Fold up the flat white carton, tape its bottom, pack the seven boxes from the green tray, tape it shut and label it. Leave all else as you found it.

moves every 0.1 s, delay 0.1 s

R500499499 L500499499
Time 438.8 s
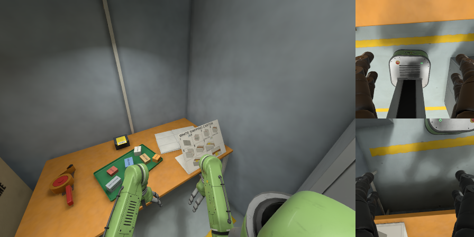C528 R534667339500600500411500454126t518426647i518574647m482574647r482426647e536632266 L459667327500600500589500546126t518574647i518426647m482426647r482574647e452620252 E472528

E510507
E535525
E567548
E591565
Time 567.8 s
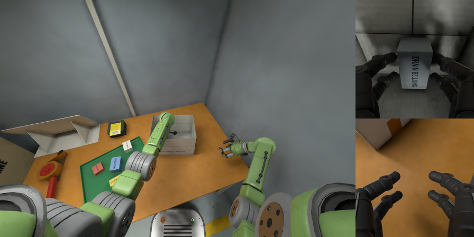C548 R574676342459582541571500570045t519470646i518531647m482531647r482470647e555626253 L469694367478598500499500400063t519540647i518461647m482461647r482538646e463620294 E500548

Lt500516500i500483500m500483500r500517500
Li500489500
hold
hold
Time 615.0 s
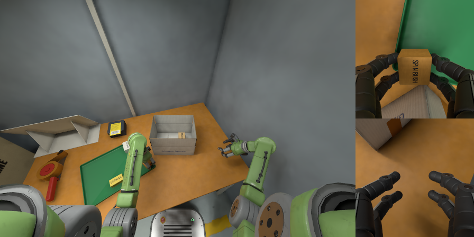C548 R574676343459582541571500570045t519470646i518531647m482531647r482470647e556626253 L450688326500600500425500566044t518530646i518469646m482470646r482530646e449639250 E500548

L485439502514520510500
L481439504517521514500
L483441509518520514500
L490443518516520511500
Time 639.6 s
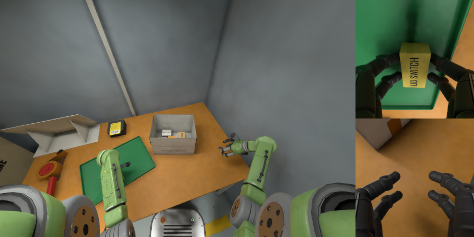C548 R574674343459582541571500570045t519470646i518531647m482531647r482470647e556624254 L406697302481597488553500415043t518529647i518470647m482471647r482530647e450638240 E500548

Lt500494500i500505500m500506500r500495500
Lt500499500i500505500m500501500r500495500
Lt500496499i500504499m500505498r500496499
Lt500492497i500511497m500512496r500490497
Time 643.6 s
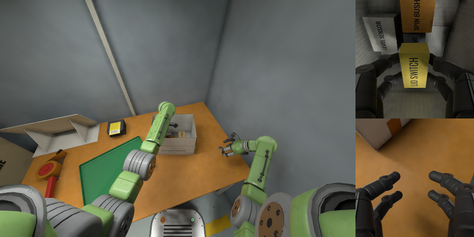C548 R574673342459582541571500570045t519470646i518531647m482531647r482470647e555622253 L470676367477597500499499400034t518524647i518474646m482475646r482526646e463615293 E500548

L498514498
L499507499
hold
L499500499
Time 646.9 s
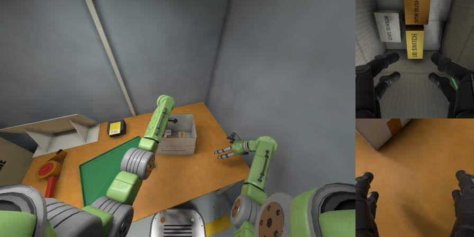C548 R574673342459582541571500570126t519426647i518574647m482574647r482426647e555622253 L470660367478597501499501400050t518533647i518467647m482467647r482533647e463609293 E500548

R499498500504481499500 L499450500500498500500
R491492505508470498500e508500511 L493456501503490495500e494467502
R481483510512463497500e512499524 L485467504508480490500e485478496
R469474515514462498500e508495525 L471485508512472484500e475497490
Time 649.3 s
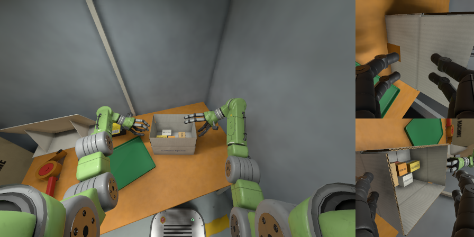C548 R523641359421562496438422506126t519426647i518574647m482574647r482426647e557614286 L444665372579561499561421500050t518533647i518467647m482467647r482533647e423601304 E500548

hold
hold
hold
R493498497e497497499 L510496497t500495500i500504500m500504500r500496500
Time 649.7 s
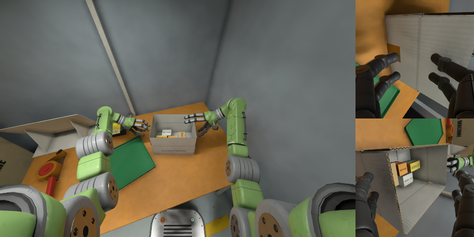C548 R523641359421562496438422506126t519426647i518574647m482574647r482426647e557614286 L444665372579561499561421499050t518533647i518467647m482467647r482533647e423601305 E500548

R485498496500500499500 L520493495500500502500t500490500i500510500m500510500r500491500e514507490
R480499496501500496500 L524491495500500505500t500487500i500512500m500512500r500488500e519514486
R480502496500500494500 L522492496500500506500t500492500i500511500m500512500r500488500e518516488
R487500498 L513493499501500504500t500494500i500505500m500506500r500495500
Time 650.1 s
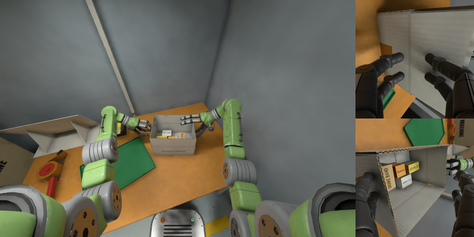C548 R517642358424565497435424506126t519425646i518574647m482574647r482425647e555616285 L451664371576565499565424500029t518521647i518476647m482476647r482523646e428605300 E500548

R494500499t499502500 L506498499t500499500m500502499
Rr500503501 Lt500496499i500508497m500508497r500494498
Rt499504501r500504501 L502500499t500492497i500514495m500514495r500489496
R498500499500500500500 L504499499500500501500
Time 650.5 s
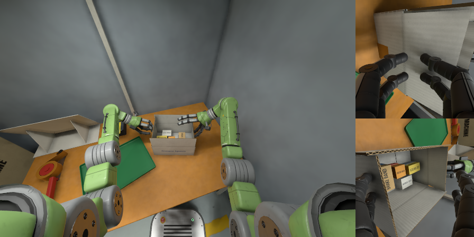C548 R515642358426567496433426506126t518424645i518574647m482574647r482423646e553616285 L453663371574567500567426499015t518514645i518483646m482484645r482516645e430607298 E500548

R490502499500500498500t500504502r500505502 L512495499500500504500t500498499i500506498m500506498r500495499
R480505499501499495500t500504502r500505502 L522492499500500508500t500508503i500491504m500491504r500510505
R473510498501499493500t500505502r500506502 L530493500500500510500t500511504r500515506
R481508498500499495500 L523496500500501508500t500514505r500517506
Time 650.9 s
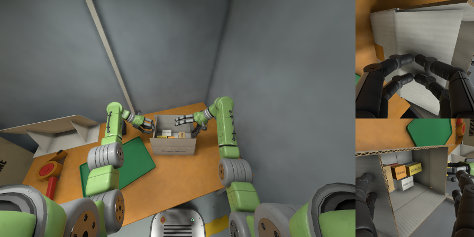C548 R510644358430571496428430506126t518424646i518574647m482574647r482423645e551616285 L459661371569572500572431499005t518508643i518488645m482488645r482509643e434607297 E500548

R492503499r500508503 L512499500t500513505r500515505
R498500500500500501500t500505502 Lt500510503r500513503
Rr500509504 Lm500499500
Rt500505502
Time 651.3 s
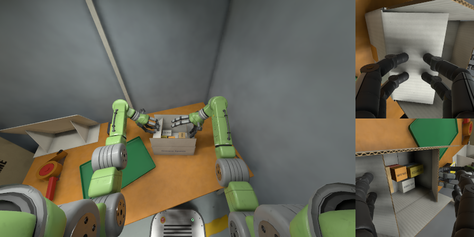C548 R507646358433574495426433506126t518426646i518574647m482574647r482424645e548616286 L463661371565576499576435499023t518521648i518482647m482483647r482521648e437607296 E500548

R500499499500500500500 L500499499t500502501
Rr500509504 Lt500500501r500503501
Rr500509503 Lt500499500r500502501
Lt500498500r500500501
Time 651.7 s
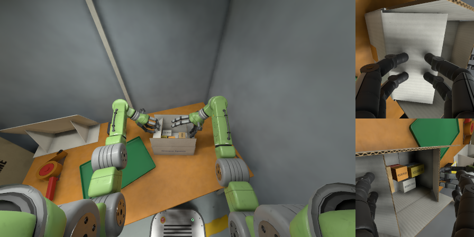C548 R507646358434575495425434506126t518427647i518574647m482574647r482425646e548616286 L463660371565576499576435499025t518523648i518482647m482482647r482524648e438606296 E500548

Rt500502501 Lt500498499r500499500
R496500499 L502501498500500501500t500497499r500498500
R490503498501499500500t500501500 L507502498500500503500t500497499r500497500
R483507498501499499500 L515504500500499507500t500498499r500497500
R478513498501499497500t500501500 L523506504500499515500r500498500
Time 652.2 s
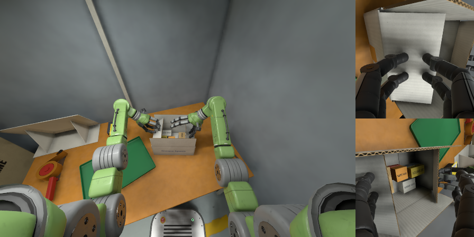C548 R505647358435576495424435505126t518427647i518574647m482574647r482425646e547617286 L465661371563577499577437499021t518519647i518482647m482482647r482520647e438606296 E500548

R477519498500499494500 L528509509500500520500r500499500
R479525499500499490500 L528514512500500518500
R482529499500499487500t500498500 L526518511500500513500
R484529499500499483500t500498499r500509503 L519518508500500508500
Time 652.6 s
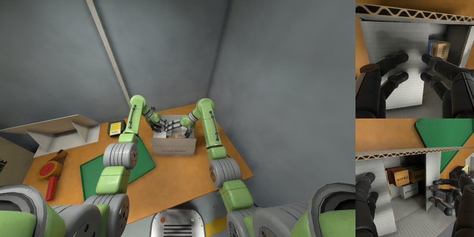C548 R497655358445583495416445504126t518428647i518574647m482574647r482426647e542619287 L474665375543590499590457499020t518518647i518482647m482482646r482518647e447606298 E500548

R487527498500499479500 L513515504500500505500
R492523498500499476500r500505502 L506509501
R497520497500498475500
R500518497500498475500r500500501
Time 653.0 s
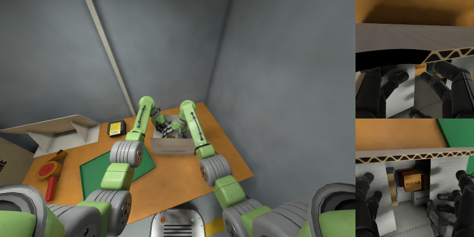C548 R494666358474596494403474503126t518426646i518574647m482574647r482433649e534618288 L479670377537593499593463499020t518518647i518483646m482482646r482518647e452607300 E500548

R502515497500499478500r500497499
R503509498500499487500r500494498
Rr500493498 Li500498500
Rr500493497
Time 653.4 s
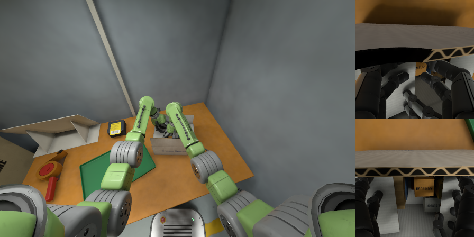C548 R495671357500600493400500501126t518426646i518574647m482574647r482432649e526616291 L479670377537593499593463499019t518518647i518483646m482483646r482518647e452607300 E500548

Rr500493497 Li500497501m500498501
Rr500494498 Li500497501
Rr500494498 Lm500497501
Li500497501
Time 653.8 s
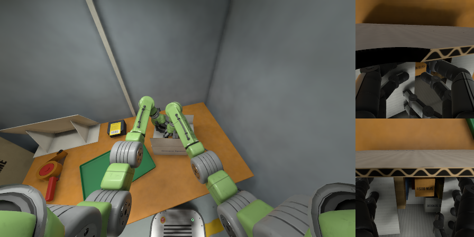C548 R495671357500600493400500500126t518426646i518574647m482574647r482426647e526616291 L479670377537593499593463499020t518518647i518483646m482483646r482518647e452607300 E500548

L499499499
L492484498503500501500
Rr500498499 L484464498507501501500
L479451499510502502500i500499500m500499500e492494486
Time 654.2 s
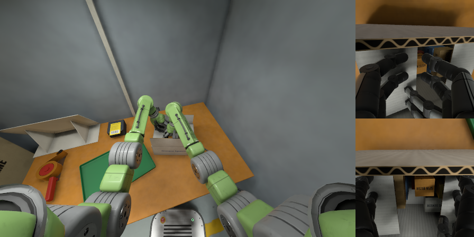C548 R495671357500600493400500500126t518426646i518574647m482575647r482425646e526616291 L478668377537593501593463498021t518518647i518481647m482482647r482518647e451607299 E500548

Rm500499500r500499499 L479449501512502502500i500501499m500501499
L482454507519503503500
L486461513527504505500i500501500m500501500
Rr500501500 L491471516532505507500
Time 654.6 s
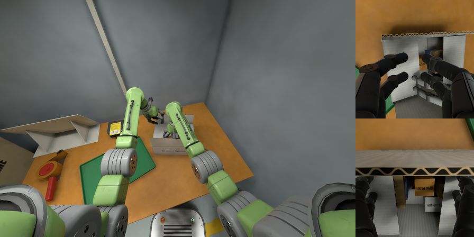C548 R495671357499600494400499500126t518426646i518574647m482575646r482424646e526616291 L469646380534591523594468486021t518518647i518481646m482482646r482518647e449605291 E500548

L494478518534505507500
L496483519534506506500
Rr500501501 L497486520534505506500
Rm500498500 L497497521528504505500
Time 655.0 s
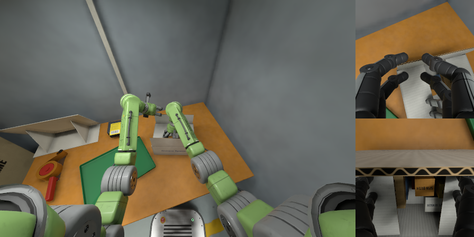C548 R495671358499600494400499500126t518426646i518574647m482575646r482425645e526616291 L466637389530574560594488468021t518518647i518481647m482482647r482518647e448616280 E500548

Rm500498501r500502502 L498510520519503504500
Rm500498501r500502501 L499519515510501502500
R501502499 L501522507
L502519496502500500500
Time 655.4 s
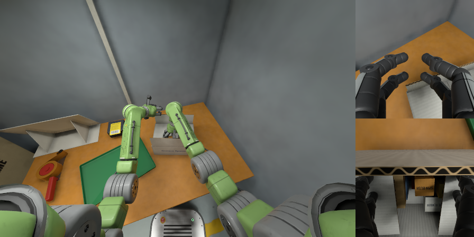C548 R495671358499600494400500500126t518426646i518574647m482575646r482425646e526616291 L465641396529559575593500464021t518518647i518481647m482482647r482518647e448624275 E500548

Rm500497501r500503501 L501514487
L500515479499500501500r500501500
L499521476497500501500
L499529477492500503500
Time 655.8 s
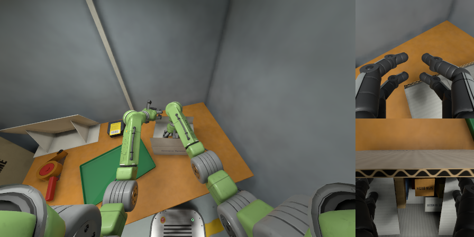C548 R495670358499600494400499500126t518426646i518574647m482575646r482425646e526616292 L465644392529558576593500464021t518518647i518481647m482482647r482516646e448628271 E500548

L499536479486500505500r500503501
L501537484481500508500r500503502
Rm500496502 L501532488479500509500
Rr500504502 L501527491478500509500
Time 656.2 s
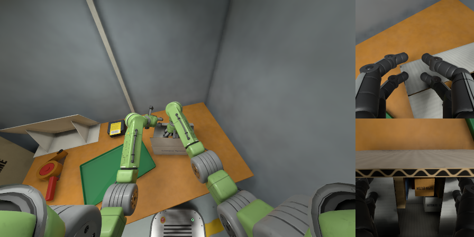C548 R495671358499600494400500501126t518426646i518574647m482574646r482425646e526616292 L465655384525573563593500464021t518518647i518481647m482482647r482518646e449627268 E500548

L501524492478500509500
L501523493479500508500e505487529
L501522494481501507500e505489527
L500521495487500505500e504494518
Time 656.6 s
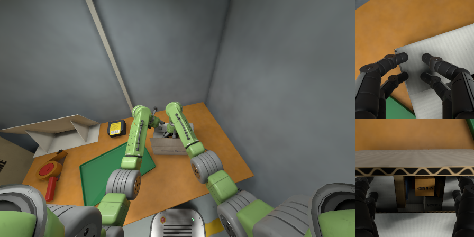C548 R495670358499600494400499501126t518426646i518574647m482575646r482426647e526616291 L465664380515590540593500464021t518518647i518481647m482482647r482518647e451621278 E500548

L500519496494500503500e502500508
L500517496
hold
Rr500504501
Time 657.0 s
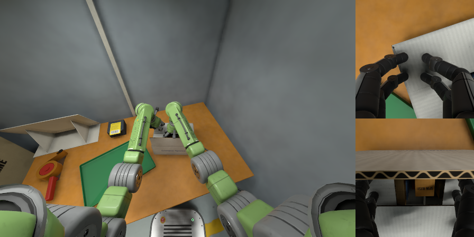C548 R495670358499600494400499500126t518426646i518574647m482574647r482426647e526616292 L465667381512593534593501464021t518518647i518481647m482482646r482518646e451619284 E500548

hold
R500501500t500503501i500498500m500496501
R500485500t500508500i500492499m500492500r500508500
R500464500t500513500i500488499m500488499r500513500 Lr500501502
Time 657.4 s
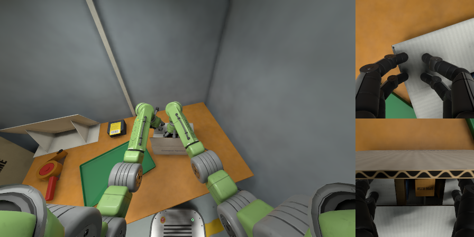C548 R495670358500600494400500500126t518427647i518573647m482573647r482427647e526616292 L465667381512594533593501464021t518518647i518481647m482482646r482518646e452619284 E500548

R500445500501503501500i500490499m500490499 Lm500500502
R501437499503507501500t500508500i500489500m500490500r500510500 Lr500501503
R503444491509517503500t500506500i500495500m500495500r500504500
R506457482516529506500t500505500i500495500m500495500r500505500
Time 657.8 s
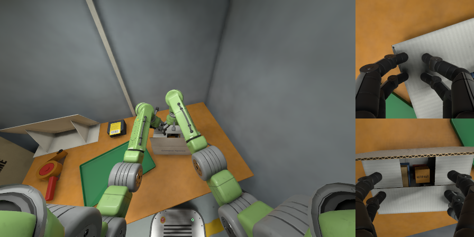C548 R495647358498600498400498508102t518441647i518559647m482559647r482441647e526606292 L465667381512594533593501464021t518518647i518481647m482482646r482518646e452619284 E500548

R507472478518536511500t500505500i500495500m500496500r500504500
R506481479518537515500t500499500m500496500r500504500
R502489483516536519500t500501500r500503500 Lr500502502
R497494486515536522500i500499500m500500499r500500499
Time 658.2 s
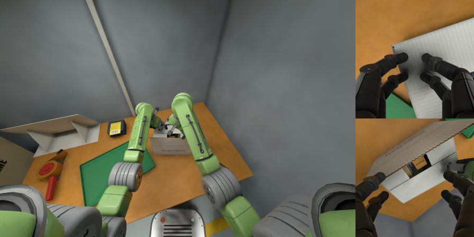C548 R497636350488595527418475551093t518445647i518554647m482554647r482445647e533610274 L464667381512594533593501464021t518518647i518481647m482482647r482517647e451619285 E500548

R490498487515536521500t500505500i500490500m500491500r500509500
R483503486515536518500t500500499i500499500m500499500r500501500 Lr500503502
R483510494514532517500t500501500i500501500m500501500 Lm500501501
R488518506512526516500
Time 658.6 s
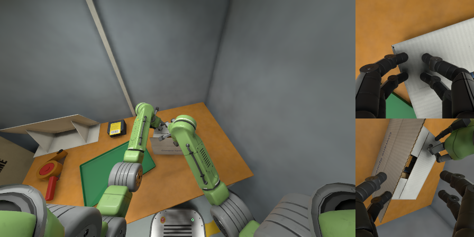C548 R493635346483583552458446572085t518448647i518548647m482549647r482450647e539621256 L464667381512594533593501464021t518518647i518481647m482482647r482517647e451619285 E500548

R494515509507516511500m500502500
R497507505 Lr500503502
R499502502
hold
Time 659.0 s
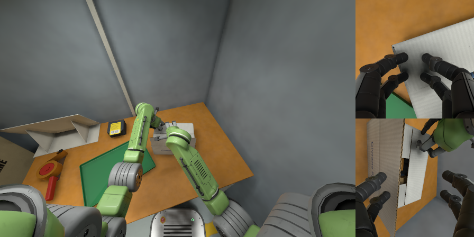C548 R490640347485574566486433573089t518447647i518552647m482553647r482448647e541626251 L464667381512594533593501464021t518518647i518481647m482482647r482518647e451619285 E500548

Lr500503502
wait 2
R499501502
Re499505501 Lr500504502
R499501501
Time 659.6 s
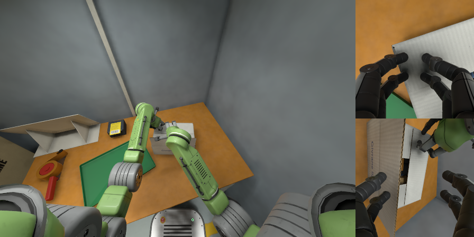C548 R490640348485574565486433573089t518447647i518552647m482553647r482448647e541626251 L464667381512594533593501464021t518518647i518481647m482482647r482518646e451619285 E500548

hold
hold
R499500510502500500500
R499502520504500501500 Lm500500501
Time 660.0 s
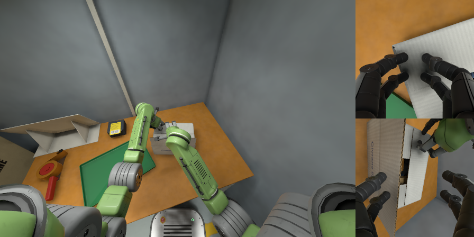C548 R490641348485574566485433573089t518447647i518552647m482553647r482448647e541626251 L464667381512594533593501464021t518518647i518481647m482482647r482518646e451619285 E500548

R500506526508501502500
R501510526512502502500
R502516522518502503500
R503521518524503505500
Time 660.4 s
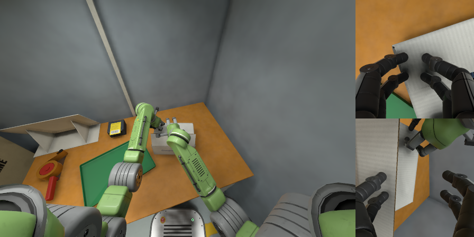C548 R490642357485567573488426566089t518447647i518553647m482553647r482445646e540629253 L465667381512593533593501464021t518518647i518481647m482482647r482518646e452619285 E500548

R503521513527503505500r500502501
R503518510527503504500 Lr500504503
R503516513527502504500 Lm500500501
R501516517527502504500
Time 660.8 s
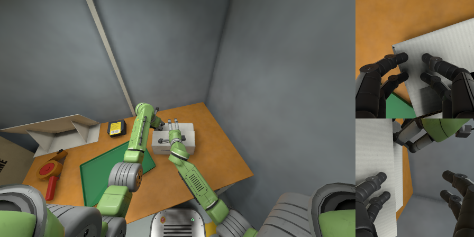C548 R492648364487534593496406534089t518447647i518553647m482553647r482449646e546637246 L465667382512593534593501464021t518518647i518481647m482482647r482518646e451619285 E500548

R497516524522501503500
R494516530516500502500r500496500
R495517528509500501500t500499500r500495500
R496518520504500501500r500494500
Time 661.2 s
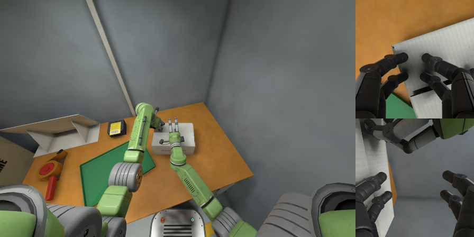C548 R491653374488507599500400507089t518447647i518553647m482553647r482451647e544645248 L465667381512593533593501464021t518518647i518481647m482482647r482517647e451619285 E500548

R498513510r500494500
Lr500505502
Rr500495499
Rt500497499
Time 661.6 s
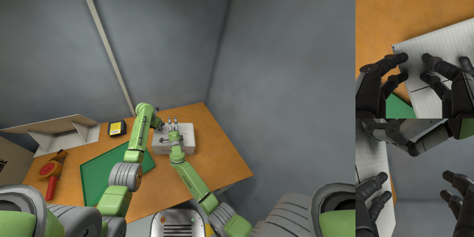C548 R490656377487505599501400506088t518449647i518553647m482553647r482450648e541646252 L464667382512593534593501464021t518518647i518481647m482482647r482517647e451619285 E500548

Rr500493498 L499514496t500503500i500498500m500498500r500509502
Rt500496499 L497498495498499500500t500508500i500492500m500491500r500516502
Rr500492498 L492482492498497500500t500512500i500488500m500484500r500522501
Rt500496499r500491498 L474479484500494500500m500486500r500520500
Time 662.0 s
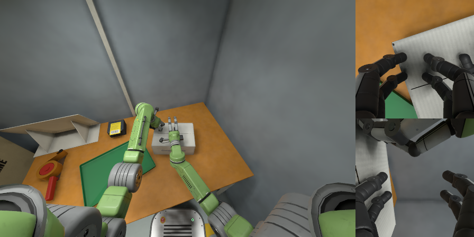C548 R490655377487506599501400506088t518449647i518553647m482553647r482450647e541645252 L464665379512594532594500465030t518523647i518478647m482478647r482526648e451619284 E500548

R501507500t500496499 L455489473501492501500m500493500r500504499
Rt500496499r500490498 L445502466501492501500m500499500r500496499
Rr500490498 L443506466501493501500r500493499
Rr500489498 L443509466500494500500
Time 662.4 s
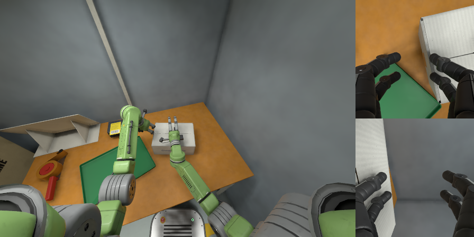C548 R490655377487506599501400506089t518447647i518553647m482553647r482450647e541645252 L446661369508593535597502475045t518531647i518470647m482468647r482534647e447620274 E500548

Re500502499 L443509466500494501500m500501500e491511474
Rr500489498 L443509467500494501500
Rr500489498 L443510467500494501500
Rr500488498 L443509467500493501500
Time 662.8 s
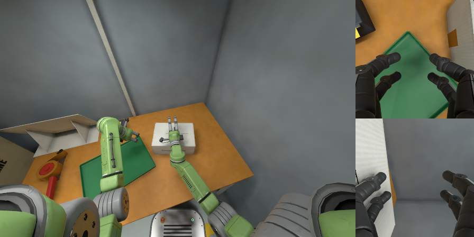C548 R490655377487506599500400506090t518447646i518553647m482553647r482449647e542645252 L422664355504593536599502483045t518531647i518469647m482469647r482531646e443624263 E500548

L444509466500493501500
Rr500488498 L444509466500493501500
Rr500488498 L444510467501493501500
L444509467501493501500
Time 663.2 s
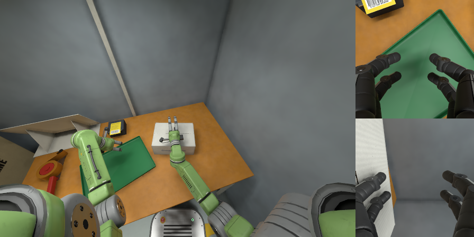C548 R491655377487506599500400506090t518446646i518553647m482553647r482448647e542645252 L398668341501593538600502492045t518531647i518469647m482469647r482531646e441625256 E500548

Rr500488498 L444509467500493501500
Rr500488498 L444509467500493501500
L444509467501493501500
Rr500488498 L444509467501493501500
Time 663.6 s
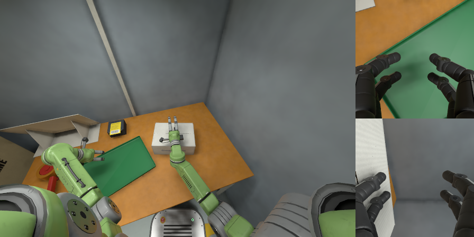C548 R491655377487506599500400506090t518446646i518553647m482553647r482448647e542645252 L375671327497592539600503502045t518531647i518469647m482469647r482531646e436626255 E500548

Rt500498500r500488497 L443508467501493502500
L444508467501493501500
Rt500499500e500502499 L444508467501493501500e470502500
Rr500487497 L444509467501493501500
